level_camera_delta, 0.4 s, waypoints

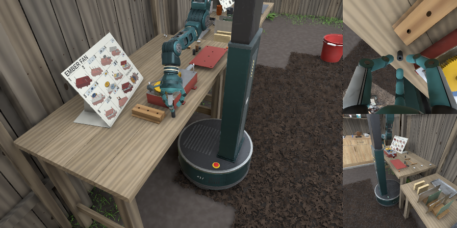R -35 657 849, 0 100 0, 14 0 99, 34, tips 0 -25 153, 22 13 153, -21 12 152. Base. Camera 1543, -4 64 77, 100 6 0

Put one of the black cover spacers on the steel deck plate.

R500528500501501499500t500500500i501500500m500500500 B500500500
